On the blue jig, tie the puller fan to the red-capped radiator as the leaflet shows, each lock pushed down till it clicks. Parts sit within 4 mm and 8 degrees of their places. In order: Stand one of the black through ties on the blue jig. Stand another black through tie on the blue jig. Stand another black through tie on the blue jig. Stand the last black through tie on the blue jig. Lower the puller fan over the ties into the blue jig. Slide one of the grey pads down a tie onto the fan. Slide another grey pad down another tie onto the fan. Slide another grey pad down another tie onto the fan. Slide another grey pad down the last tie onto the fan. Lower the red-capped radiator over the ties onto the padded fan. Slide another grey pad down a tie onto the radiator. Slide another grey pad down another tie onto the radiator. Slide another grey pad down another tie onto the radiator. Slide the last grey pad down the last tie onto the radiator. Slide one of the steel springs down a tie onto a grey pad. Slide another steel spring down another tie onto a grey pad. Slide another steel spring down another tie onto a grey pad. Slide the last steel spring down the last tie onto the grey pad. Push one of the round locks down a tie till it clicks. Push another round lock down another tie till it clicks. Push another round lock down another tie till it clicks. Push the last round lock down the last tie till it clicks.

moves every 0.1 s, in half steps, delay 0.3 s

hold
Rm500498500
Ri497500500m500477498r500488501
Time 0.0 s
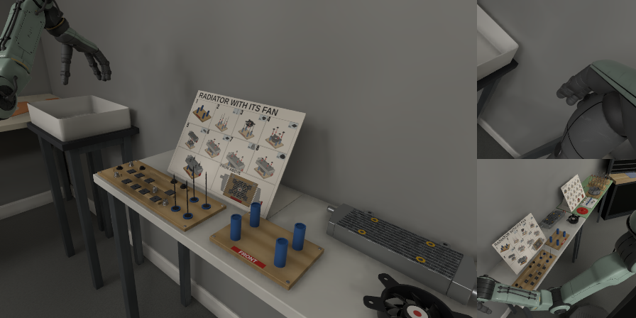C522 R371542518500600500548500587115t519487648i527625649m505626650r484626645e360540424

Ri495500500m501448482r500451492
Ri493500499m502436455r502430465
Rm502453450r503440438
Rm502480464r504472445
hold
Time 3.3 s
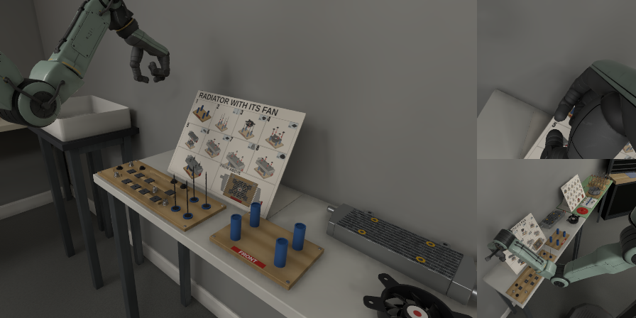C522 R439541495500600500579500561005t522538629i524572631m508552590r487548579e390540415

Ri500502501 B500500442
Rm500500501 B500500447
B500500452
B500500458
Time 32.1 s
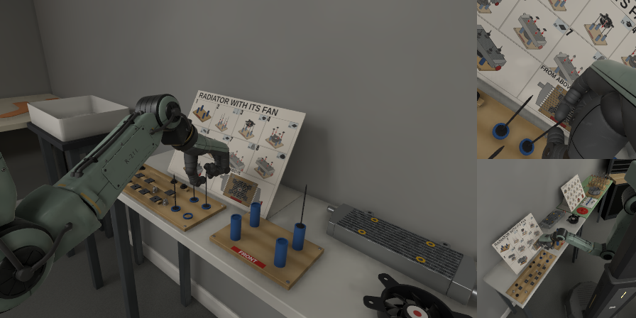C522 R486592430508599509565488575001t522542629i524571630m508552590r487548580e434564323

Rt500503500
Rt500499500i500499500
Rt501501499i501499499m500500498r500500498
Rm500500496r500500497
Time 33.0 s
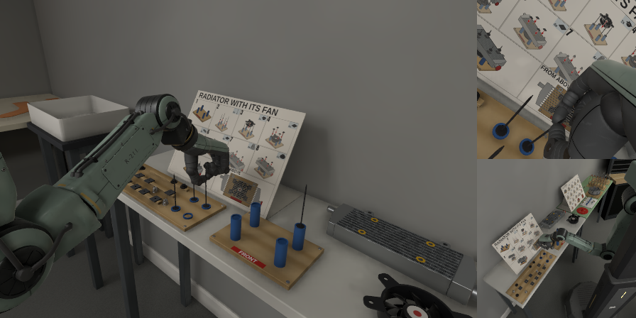C522 R486592430508599509565488575000t522546628i526565631m508552586r487548577e434564323

R507480493r500500499
R518466478
R533454459
R545446445
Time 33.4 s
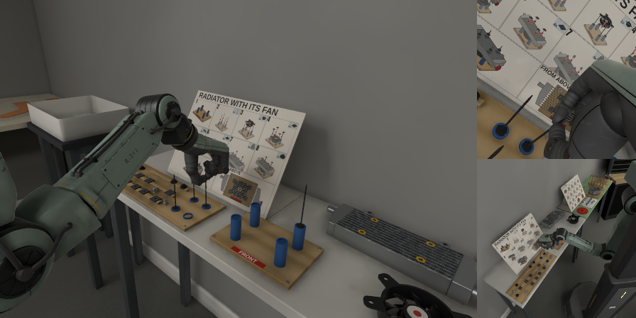C522 R486592430508599509565488575000t522546628i525565631m508552583r487549574e434564323

R552446436
R557452431
R560460426
R564472424
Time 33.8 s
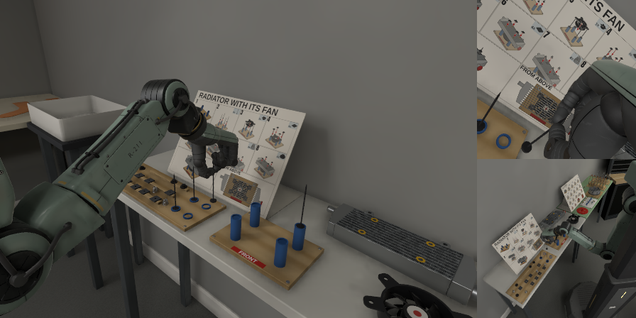C522 R493582422508599510565488575000t522546628i525565631m508552583r487549573e434564322

R565484421
R567494419
R567502419
R565508423
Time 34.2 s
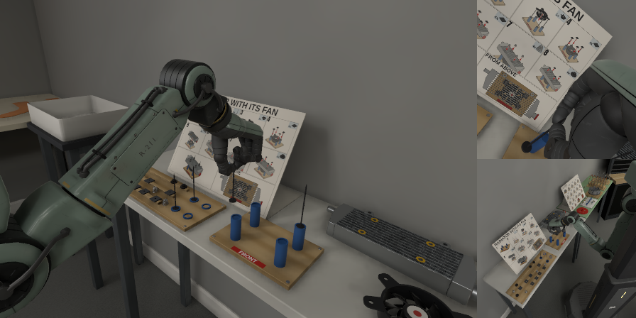C522 R506573406508599510565488575000t522546628i525565631m508552583r487549573e435564320

R562514426
R552516436
R537512455
R522506474
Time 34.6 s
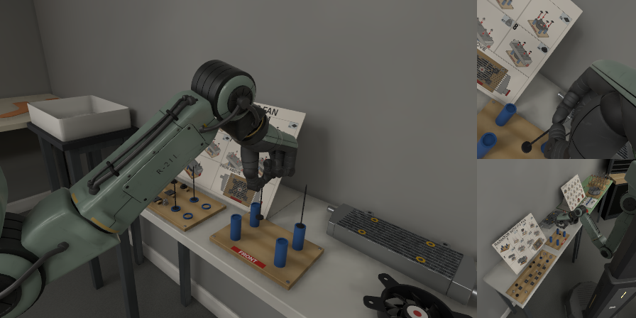C522 R521573388508599510565488575000t522546628i525565631m508552583r487549573e437564319

R508504490
hold
R500500500
hold
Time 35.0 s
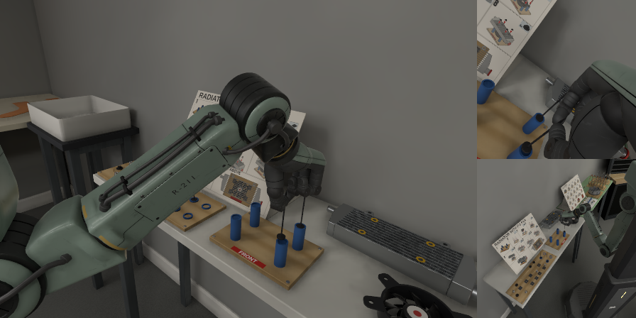C522 R530576377508599510565488575000t522546628i525565631m508552583r487549573e439564319

hold
hold
R500502500
R502504500
R502508500
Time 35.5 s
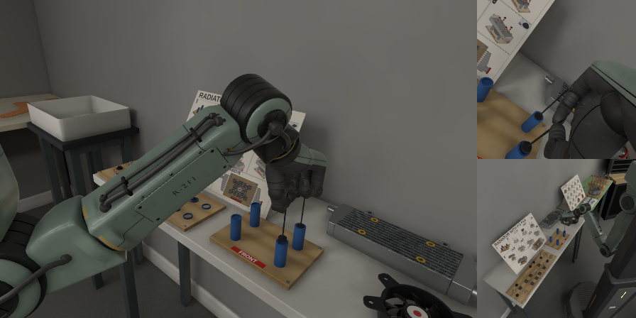C522 R530576377508599509565488575000t522546628i525565631m508552583r487549573e439564319

R500510500
R500508500
hold
hold
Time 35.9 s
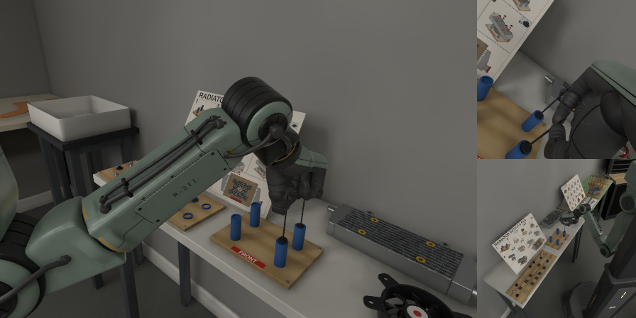C522 R530577377508599509565488575000t522546628i525565631m508552583r487549573e439564319

hold
R500502500
R498504500
hold
R500500500
hold
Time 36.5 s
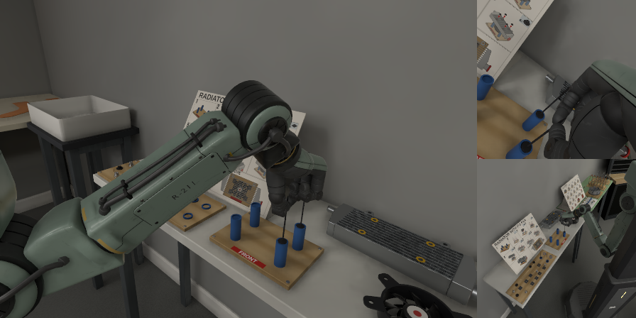C522 R530578377508599509565488575000t522546628i525565631m508552583r487549573e438564319

hold
Rt500501500i500499500
Rt500499500i500499500
Ri500501500
